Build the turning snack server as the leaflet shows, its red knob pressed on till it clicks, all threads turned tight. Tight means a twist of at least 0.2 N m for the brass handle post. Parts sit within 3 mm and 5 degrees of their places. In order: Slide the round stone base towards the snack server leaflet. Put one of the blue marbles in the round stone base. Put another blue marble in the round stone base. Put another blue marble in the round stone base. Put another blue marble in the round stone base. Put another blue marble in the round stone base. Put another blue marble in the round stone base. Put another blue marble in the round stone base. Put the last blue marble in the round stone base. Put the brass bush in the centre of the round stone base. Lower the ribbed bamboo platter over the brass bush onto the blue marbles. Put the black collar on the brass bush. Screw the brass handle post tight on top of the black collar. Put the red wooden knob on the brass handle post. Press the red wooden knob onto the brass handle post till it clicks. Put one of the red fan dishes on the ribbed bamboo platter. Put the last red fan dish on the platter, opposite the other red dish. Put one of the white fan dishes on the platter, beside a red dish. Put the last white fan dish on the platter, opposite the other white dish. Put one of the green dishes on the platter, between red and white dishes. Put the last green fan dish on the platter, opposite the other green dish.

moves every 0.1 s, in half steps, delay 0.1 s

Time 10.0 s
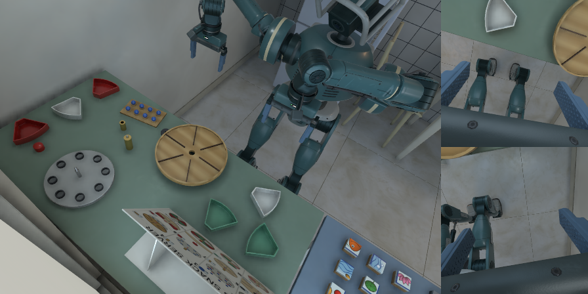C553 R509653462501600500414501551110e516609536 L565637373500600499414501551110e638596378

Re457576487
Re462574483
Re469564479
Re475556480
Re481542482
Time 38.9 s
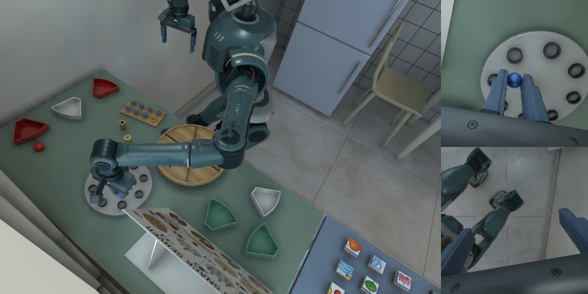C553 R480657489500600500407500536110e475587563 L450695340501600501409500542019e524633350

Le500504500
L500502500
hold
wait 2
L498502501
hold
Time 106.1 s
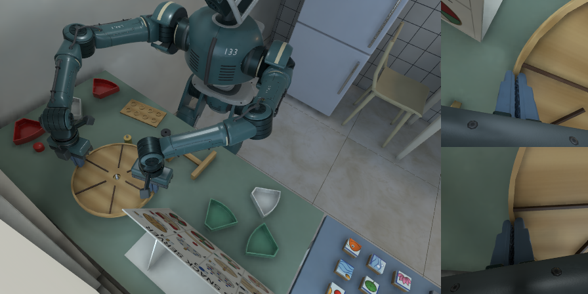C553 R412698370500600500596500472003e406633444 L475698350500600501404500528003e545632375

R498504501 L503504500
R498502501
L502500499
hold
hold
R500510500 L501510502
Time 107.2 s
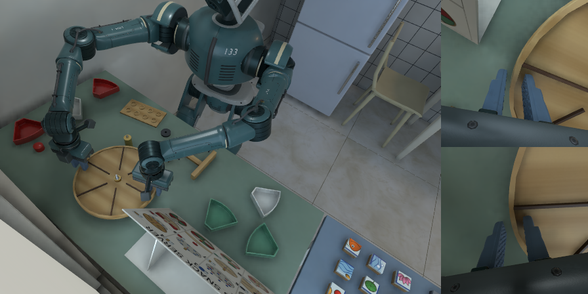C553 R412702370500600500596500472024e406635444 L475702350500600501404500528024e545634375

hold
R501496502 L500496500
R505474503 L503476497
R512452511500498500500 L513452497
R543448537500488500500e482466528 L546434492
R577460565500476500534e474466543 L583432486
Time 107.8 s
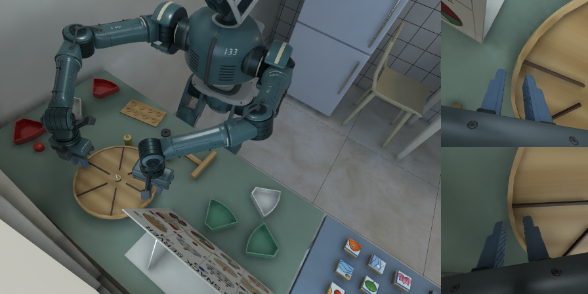C553 R416694373500600500597500476024e404631447 L479694349500600500404500528024e549629374

R598476582500472500500e474474546 L611438481
R604488587502470499500e479484540 L619448479500500500500
R604496590502470499500e485492529 L622454479499500498500
R607496590502470499500e490488522 L624454478
R608496592502470499500 L624454478
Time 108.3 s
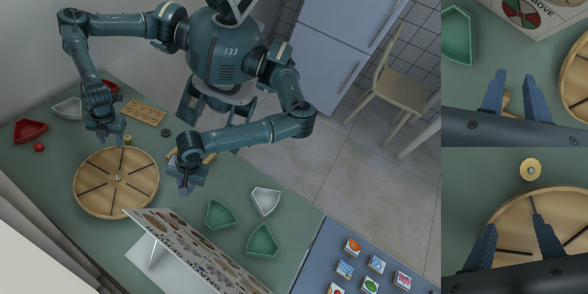C553 R442691396500600499600500502058e399626456 L510680344500600499404500528024e580620372

R607496590502468499500 L624454478500500500500
R607498590502468499500 L619456479e596488528
R606502589502470499500 L609464480e581490530
R592528576502474499500 L580486486
R574556561502478499500 L549508492
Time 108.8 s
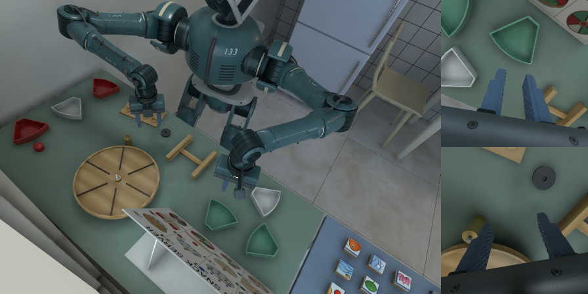C553 R467691417499600500596501527058e402625451 L537670339499600499404499528024e603619379

R543566537e523526462 L520512496
R517554517
R504530505
hold
hold
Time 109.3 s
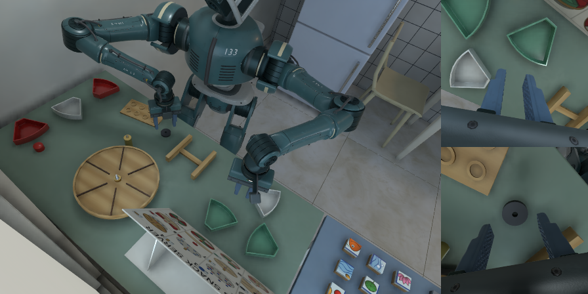C553 R474703423500600500594500534058e405629446 L542672338500600500404500528024e605620379

hold
R499500498
R499504498
R500524500500498500500
R501544502
R500550503 L500502500
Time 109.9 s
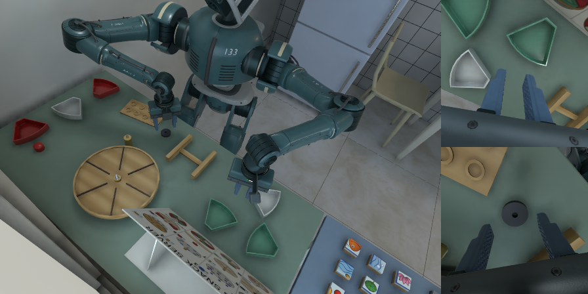C553 R474707423500600500594500534058e405632445 L542672338500600500404500528024e605620379

R500542500500500500460
R500526500500500500460
R500510500500500500460
R500500500499500498460
R500500500500500500490
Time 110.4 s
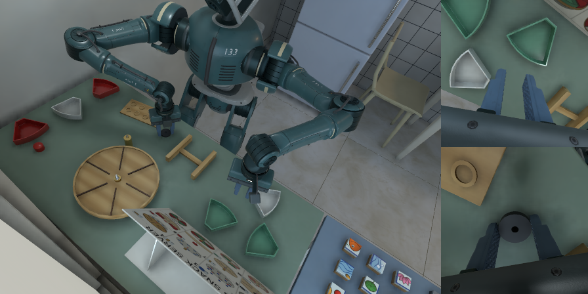C553 R474714423500600500594500535038e406636444 L542672338500600500404500528024e605620379

R500500500500500500490
R500496500500500500490
R498474494
R491450484500504500500
R477436451500518500500
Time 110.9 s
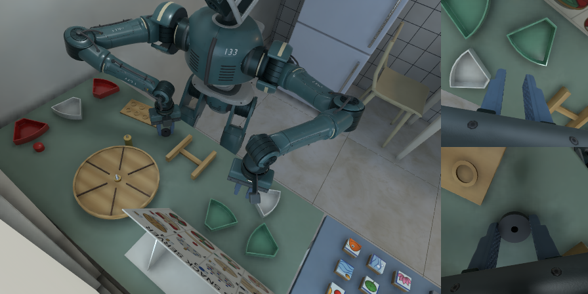C553 R474710422500600500594500534038e405633445 L542672338500600500404500528024e605620379

R461436418500530500500
R449442396500538500500e498470507
R443448388500540500500e509474495
R443452385500538500500e517482483
R443452385500540500500e522486476
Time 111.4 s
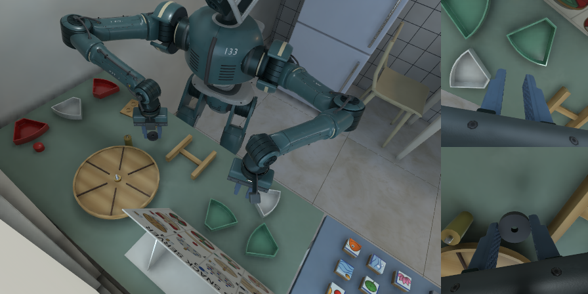C553 R462695399501600501600499505038e406626446 L542672338500600499404500528024e605620379

R443452385498540501500e528484471
R444454387498540501500e537490460
R446464388498540501500e545496454
R449478398498538501500e547498454
R465508432498524501500e535508464
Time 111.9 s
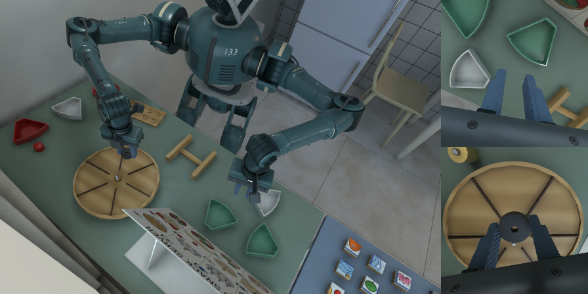C553 R447683367501600500594499466038e416624435 L542672338500600500404500528024e605620379

R483532468e516520481
R495530491 L500500500
hold
R500502500
hold
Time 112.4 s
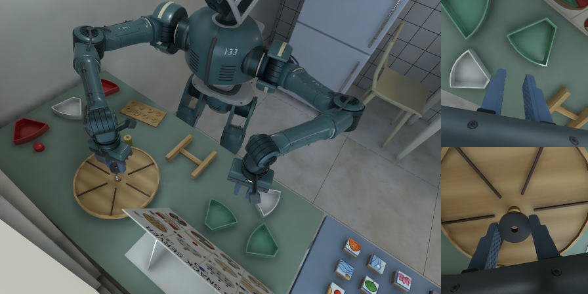C553 R445687362500600500593500463038e418627433 L542672338500600500404500528024e605620379

hold
hold
R500502500
R499506498
R499510496
R499510496
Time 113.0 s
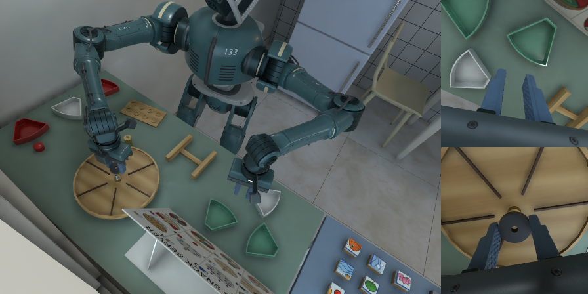C553 R444688362500600500593500463038e418628432 L542672338500600500404500528024e605620379

R497510497
R497510497
R497512497
R497512497
R497512497
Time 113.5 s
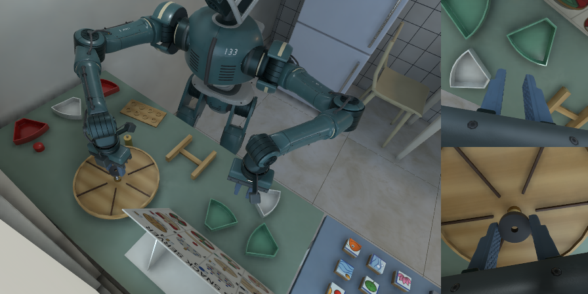C553 R444691361500600500593500463038e418629432 L542672338500600500404500528024e605620379

R499510496
R499510496
R499510498
R500510500
R500508500
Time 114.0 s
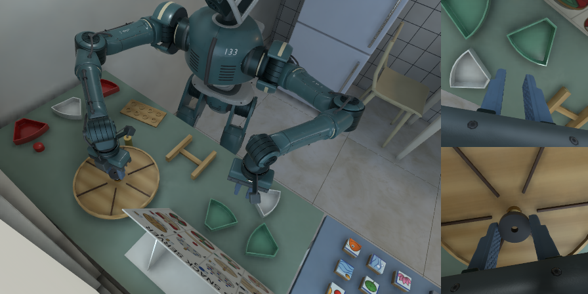C553 R443694360500600500593500463038e419631431 L542672338500600500404500528024e605620379

R500508500
R500510500
R501510502
R500512500
R500508500
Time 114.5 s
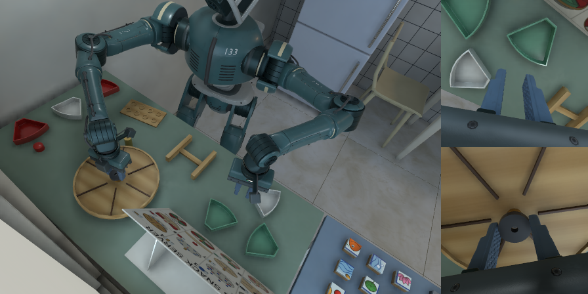C553 R443696361500600500593500463038e419632431 L542672338500600500404500528024e605620379

hold
R500500500
hold
hold
R500510500
R500518500500500500517
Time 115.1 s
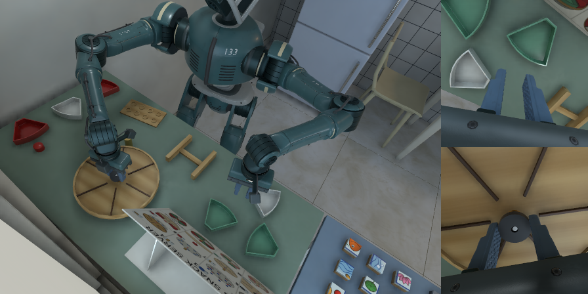C553 R443698361500600500593499463038e419633431 L542672338500600500404500528024e605620379

R500516500
hold
hold
R500494500
R500474503
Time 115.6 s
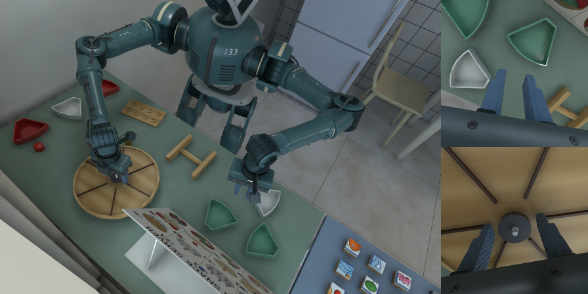C553 R443699361500600500593500463055e419634431 L542672338500600500404500528024e605620379

R499452511500498500500e492470509
R498442547500490500500e466460534
R496448588500480500489e440460565
R496462617500474500500e429472583
R498476629501472502500e431482591
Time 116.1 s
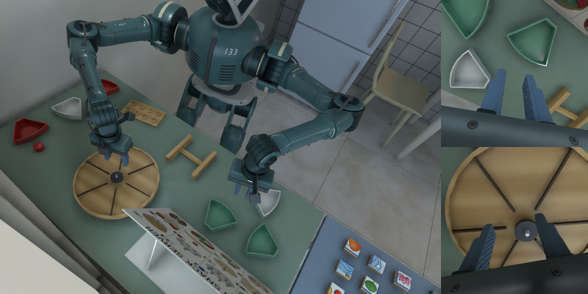C553 R443687380500600499597500477044e408625443 L542672338500600500404500528024e605620379

R496488627501472502500e439490592
R497500616502474499500e451498584
R498518584502482499500
R500528545503490500500
R500524518
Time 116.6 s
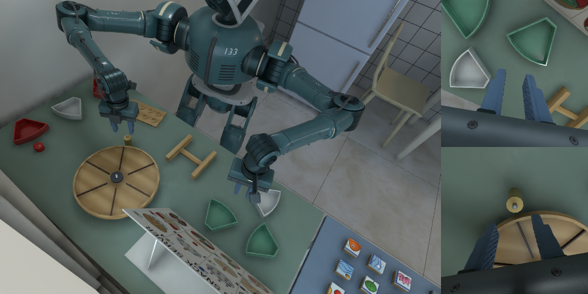C553 R442690402500600500600500493044e397625461 L542672338500600500404500528024e605620379

hold
hold
hold
R504520502
R507542502
R507554502
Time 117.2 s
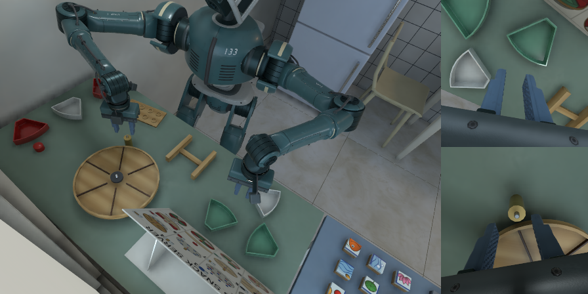C553 R443693402500600501600501493044e397628460 L542672338500600500404500528024e605620379

R503552500
R500548500
R498540501499500498460
R500522500499500498460
R500508500500500500460
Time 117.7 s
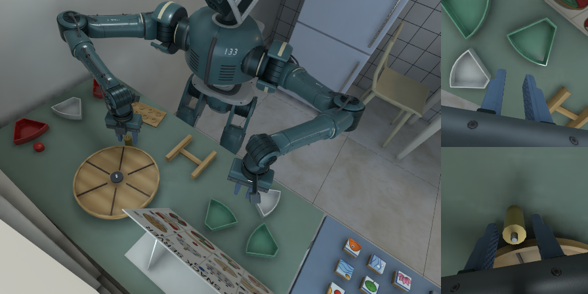C553 R443705402500600500600500493032e397633459 L542672338500600500404500528024e605619379

hold
R500500500
hold
R500496500
R500474500e501482502
R499444498e501468507
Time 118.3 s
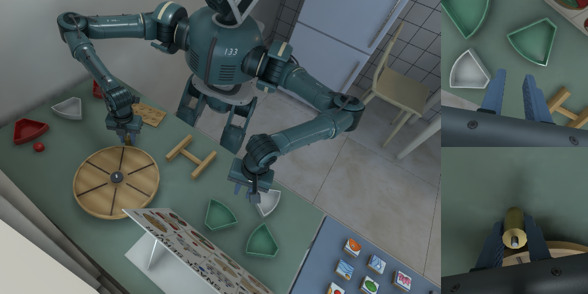C553 R443703402500600501600500493026e397632459 L542672338500600500404500528024e605619379

R499408496e502460509
R501386486e505454506
R501392452500498500500e520454477
R501418415500494500500e538466443
R502454382500490500500e553484417
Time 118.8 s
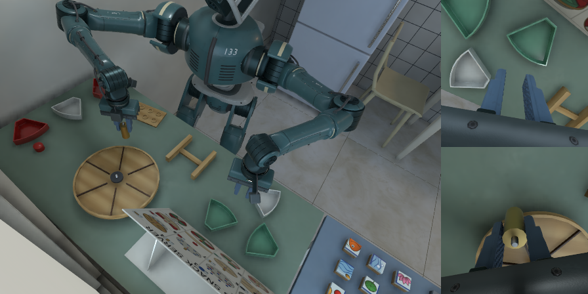C553 R443679393500600500600500495026e401621455 L542672338500600499404500528024e605620379

R502486371500490500500e563500408
R501508372498490501500e569512409
R500522384498492501500e571520417
R500534418498494501500
R500540457
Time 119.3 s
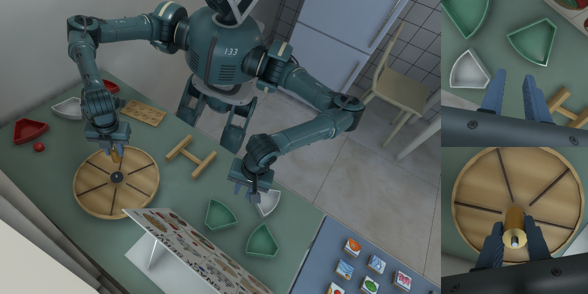C553 R444679364500600501600500503026e418624433 L542672338500600499404500528024e605619379

R498526483
R499510496
R500502500
hold
hold
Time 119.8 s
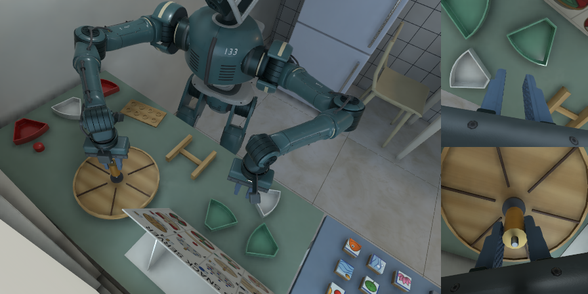C553 R443683361500600500600500504026e419626432 L542672338500600500404500528024e605619379

R500504500
R497508500
R497510500
R500508500
R500508500
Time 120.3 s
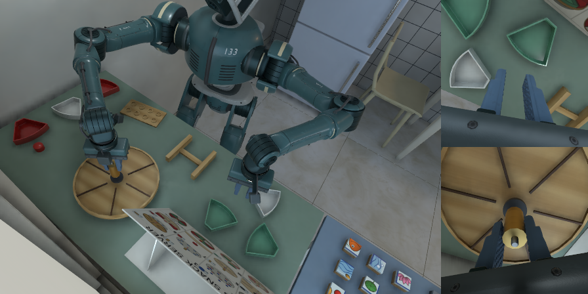C553 R443685361500600500600500504026e419627432 L542672338500600500404500528024e605619379

R500508500
R500508500
R500508500
R500510500
R500508500
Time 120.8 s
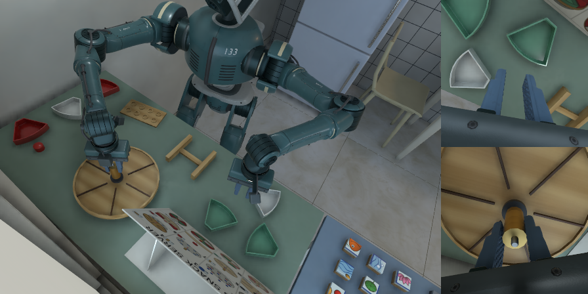C553 R443687361500600500600500504026e419628432 L542672338500600500404500528024e605619379

R500506500
hold
hold
R500508500500544500500
R500508500500588500500e501492502
R500508500500608500500e501492502
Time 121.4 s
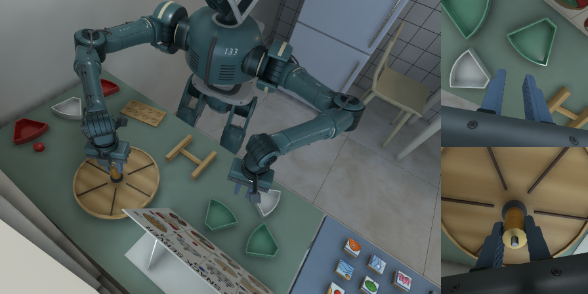C553 R443687361500600500597500474026e419628431 L542672338500600500404500528024e605620379

R499508498500610500500e501494502
R497508500500610500500e502496499
R497508500500610500500e502496499
R497508500500612500500e501492502
R498508501499612498500e500492500
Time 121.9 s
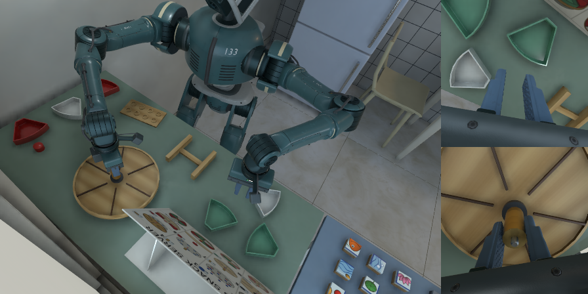C553 R443688361500600500521500402026e420625431 L542672338500600500404500528024e605620379

R498508501499612498500e498494501
R498508501499610498500e498496501
R498508501499610498500e500494500
R497508503499610498500e500492500
R497508503499610498500e500492500
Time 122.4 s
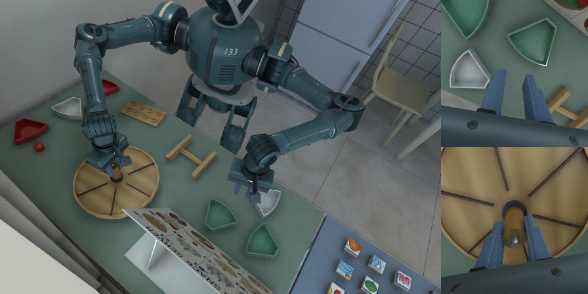C553 R443688360500600500430500429026e421623431 L542672338500600500404500528024e605619379

R498508504502610499500e501492502
R498508504502612499500e501492502
R498508504502612499500e503490503
R500508503500610497500e504490499
R500508503500610497500
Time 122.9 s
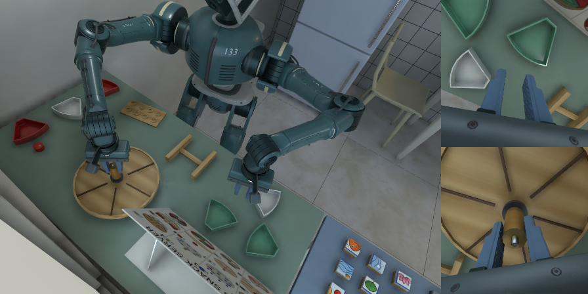C553 R443688360500600500402500520026e422620431 L542672338500600500404500528024e605620379

R501508504500610497500
R501508504500610497500e503490500
R501508504500610497500e506486500
R503508503500612497500e506488500
R503508503499610498500e506488500
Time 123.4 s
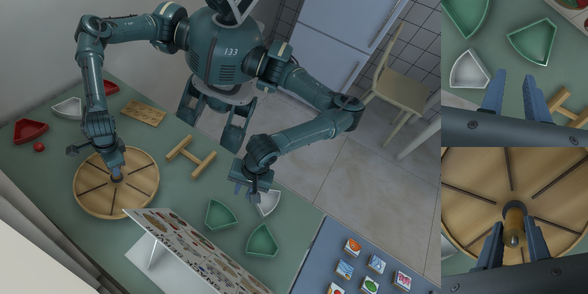C553 R443688360499600500455500589026e424617431 L542672338500600500404500528024e605620379

R503508503499610498500e507486499
R503508503499612498500e498498501
R503508503499610498500
R503508500499610498500
R503508500499602498500
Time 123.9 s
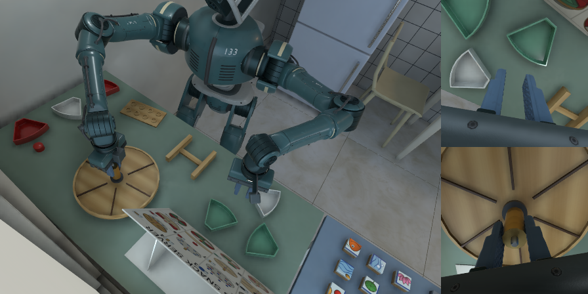C553 R443688361499600501558500581026e425615431 L542672338500600499404500528024e605620379

R503508500499568498500
hold
hold
hold
R500500500500500500500
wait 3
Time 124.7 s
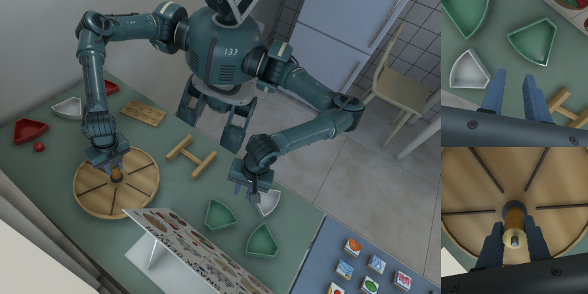C553 R443688361499600501573500568026e425614431 L542672338500600500404500528024e605620379

R500500500500500500510
R500500500500500500509
hold
hold
R502502499499484498500
R502506499499442498500
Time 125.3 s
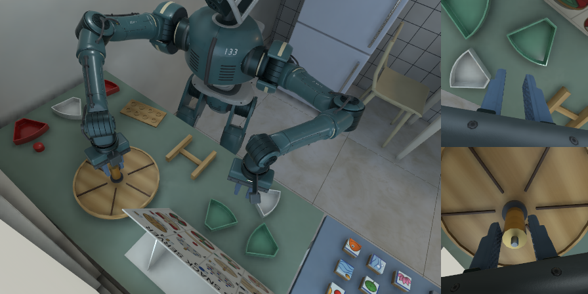C553 R443688361499600500573500569035e425615431 L542672338500600500404500528024e605620379

R500506500500406500500
R500504500500392500500e493512501
R500502500500392500500
R500500500498390501500
R498500501498388501500
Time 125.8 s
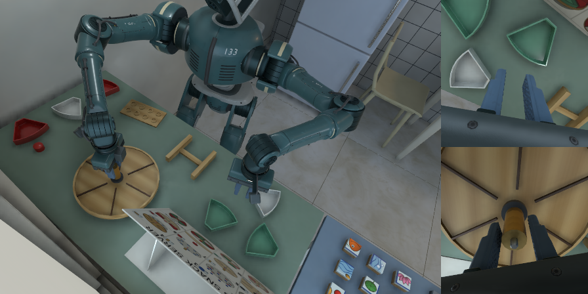C553 R443689361500600500485500599035e422619431 L542672338500600500404500528024e605620379

R500500500500388500500e494510502
R500500500501390502500
R503500500501390502500
R500502500500390500500e496510501
R498500501500390500500
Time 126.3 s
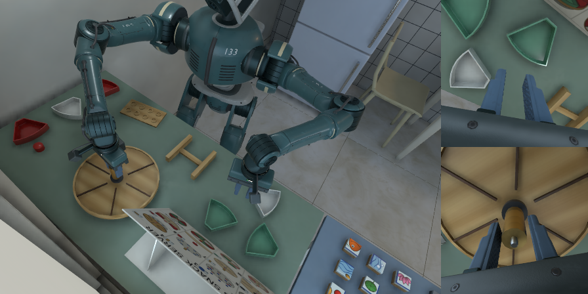C553 R443689361500600500413500549035e421622431 L542672338500600500404500528024e605620379

R500500500498390501500
R500500500498388501500e494512500
R500502500500390500500
R500500500501390502500e500508497
R500500500500390500500
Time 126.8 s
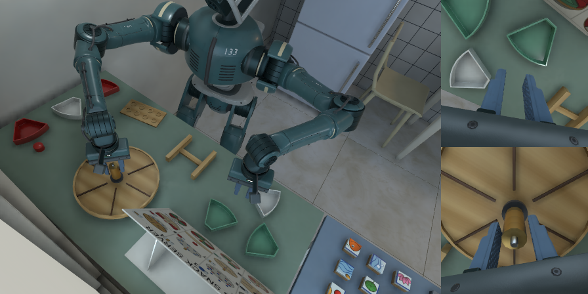C553 R443689361500600500412500453035e420625431 L542672338500600500404500528024e605619379

R500500500500390500500
R498502501500390500500e497506503
R500500500498390501500
R502498499498390501500
R500500500500390500500e500506497
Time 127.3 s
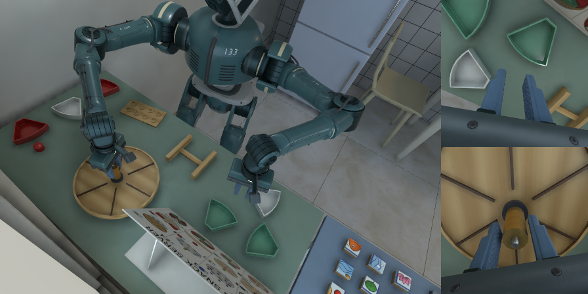C553 R443689361500600500493500400035e419627432 L542672338500600500404500528024e605620379

R497502500500388500500
R500500500498390501500
R500500500498390501500e497506503
R500500500500390500500
R500500500500406500500
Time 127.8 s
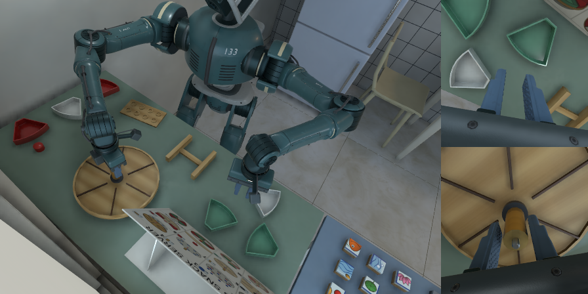C553 R443689361500600500580500441035e419629432 L542672338500600500404500528024e605620379

R500500500500446500500
R500500500
hold
R500500500500502500465
R500500500
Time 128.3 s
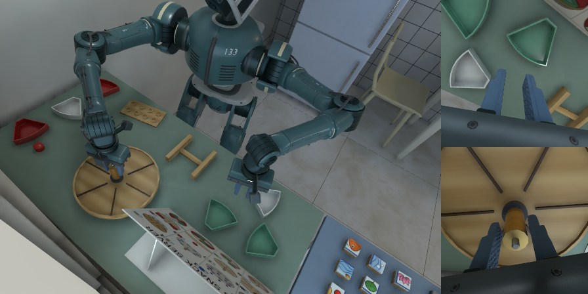C553 R443689361500600500596500471032e418630431 L542672338500600500404500528024e605620379

hold
hold
R498500501500516500500
R498500501500558500500e502490499
R498500501500596500500
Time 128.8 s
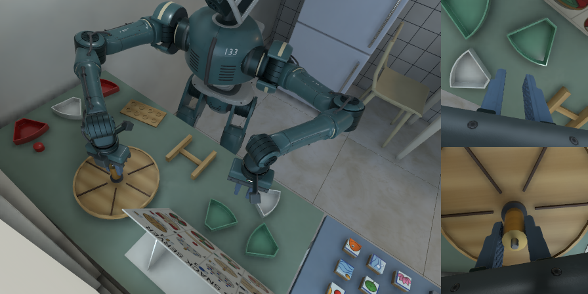C553 R443689361500600500589500454026e419629431 L542672338500600500404500528024e605620379

R498500501500612500500
R498500501500614500500e501488502
R498500501500612500500
R498500501500614500500
R498500501502614499500e503490500
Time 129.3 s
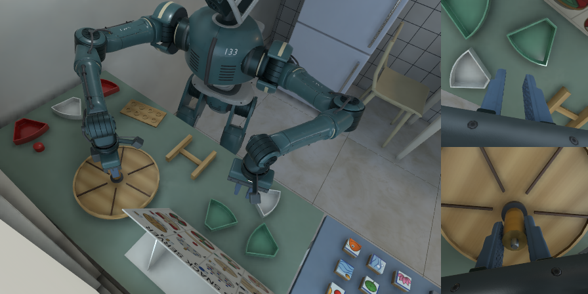C553 R443689360500600500508500400026e419627431 L542672338500600500404500528024e605620379

R498500501502614499500
R498500501500614500500
R498500501500614500500e501492502
R498500501500614497500
R500500503499614498500e501486502
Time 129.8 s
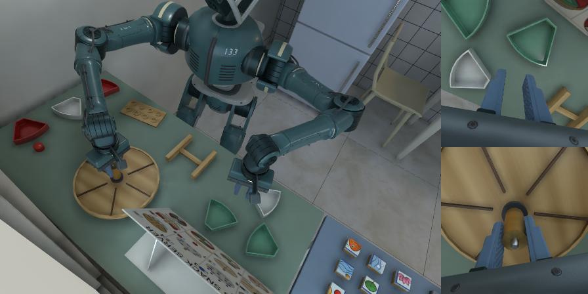C553 R443689360500600500419500441026e420625431 L542672338500600500404500528024e605620379

R500500503499614498500
R500500503499614498500
R500500503499616498500e501488502
R500500503500614497500
R500500503500614497500e504484502
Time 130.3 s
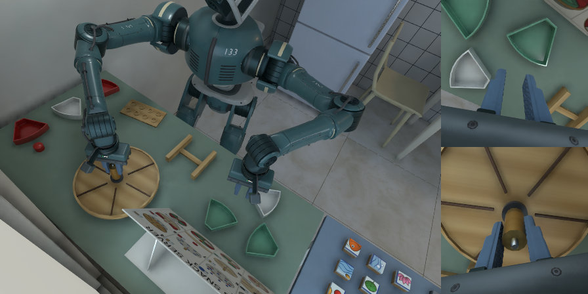C553 R443689360499600500404500529026e421622431 L542672338500600500404500528024e605619379

R500500503499614498500
R501500502499614498500
R501500502499614498500e504488502
R501500502499614498500
R501500502499614498500e506484500
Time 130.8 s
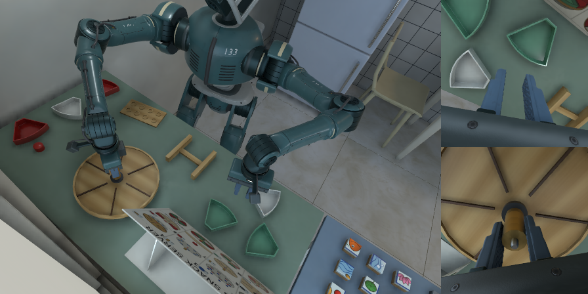C553 R443689360499600500475500597026e423619431 L542672338500600500404500528024e605620379

R501500502499614498500
R501500502499614498500e508482501
R503500500499612498500
R503500500499596498500
R503500500499554498500
